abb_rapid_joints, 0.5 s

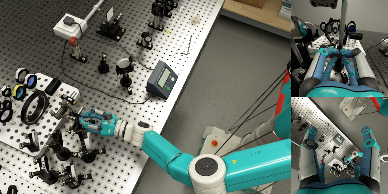R joints 139 20 -92 35 136 -115 -39, 419 -5 505, 0 0 -100, 0 100 0, 126, tips 0 -73 123, 72 0 123, 0 72 123, -72 0 123. L joints 62 53 -89 67 -34 -45 -85, 719 417 95, 99 15 -4, 13 -63 76, 12, tips 0 9 120, 12 0 121, 0 -16 123, -13 0 122. Torso joints 517. Camera 385 696 963, 18 -46 -87, -90 -43 4
T_ROB_R: MoveAbsJ [138.7,19.6,-91.6,35.3,136.0,-115.3,-38.9], vmax, fine, tool0;
T_ROB_R: g_MoveTo 126.1;
T_ROB_R: Set_thumb [0.0,-72.5,123.2];
T_ROB_R: Set_index [72.4,0.0,123.3];
T_ROB_R: Set_middle [0.0,72.4,123.3];
T_ROB_R: Set_ring [-72.4,0.0,123.3];
T_ROB_L: MoveAbsJ [61.5,53.0,-88.5,67.2,-33.6,-44.7,-85.0], vmax, fine, tool0;
T_ROB_L: g_MoveTo 11.7;
T_ROB_L: Set_thumb [0.0,9.1,120.2];
T_ROB_L: Set_index [11.6,0.0,121.1];
T_ROB_L: Set_middle [0.0,-16.0,123.0];
T_ROB_L: Set_ring [-13.0,0.0,122.2];
Set_torso [517.2];

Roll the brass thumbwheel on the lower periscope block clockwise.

T_ROB_R: MoveAbsJ [138.8,19.3,-91.6,34.8,136.0,-115.5,-39.0], vmax, fine, tool0;
T_ROB_L: MoveAbsJ [71.9,51.4,-109.3,66.7,-28.2,-50.0,-132.3], vmax, fine, tool0;
T_ROB_L: g_MoveTo 0.0;
T_ROB_L: Set_thumb [0.0,2.0,116.7];
T_ROB_L: Set_index [-3.5,0.0,112.1];
T_ROB_L: Set_middle [0.0,2.5,113.0];
T_ROB_L: Set_ring [3.9,0.0,112.3];
